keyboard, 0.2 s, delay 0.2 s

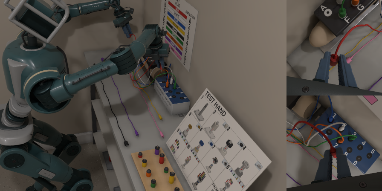R 124 756 1392, 27 93 24, 93 -20 -30, 10. L -43 783 1802, 43 90 -10, -59 20 -78, 16. Base. Camera 951, 3 56 83, 100 -5 0

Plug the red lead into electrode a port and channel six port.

R> d8 f6 w12 i7 e3 l2 x10 L> d20 r2 s5 k4 q3 l5 x16
